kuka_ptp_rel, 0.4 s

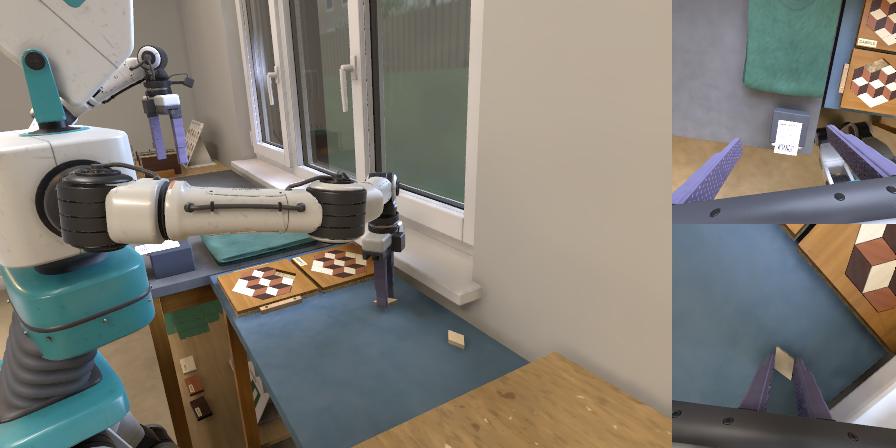R joints 82 37 -91 68 -94 82 -78, 571 -272 18, 0 0 -100, 94 34 0, 28. L joints 126 63 -96 100 -68 113 -140, 399 347 316, 0 0 -100, 0 -100 0, 128. Torso joints 334. Base. Camera -97 -848 505, 64 69 -33, 72 -69 -6

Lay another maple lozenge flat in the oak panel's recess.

R: PTP_REL {A1 1.19, A2 0.07, A3 0.39, A4 1.09, A5 0.34, A6 1.43, A7 2.92}
R: GRIP(0.0)
L: PTP_REL {A1 0.02, A2 0.06, A3 0.01, A4 0.04, A5 0.00, A6 0.01, A7 -0.01}
